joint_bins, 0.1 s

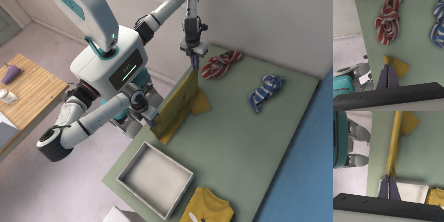R joints 124 38 -105 123 -64 81 -10, 340 -125 191, 0 0 -100, 100 -1 0, 4. L joints 130 64 -113 126 111 -91 -31, 343 262 192, 0 0 -100, 100 -1 0, 4. Torso joints 301. Base. Camera 770 -321 1004, -43 30 -85, 80 57 -20

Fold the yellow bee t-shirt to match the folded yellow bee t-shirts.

128 128 128 128 128 128 128 5 128 128 128 128 128 128 128 6 128 128 128 128
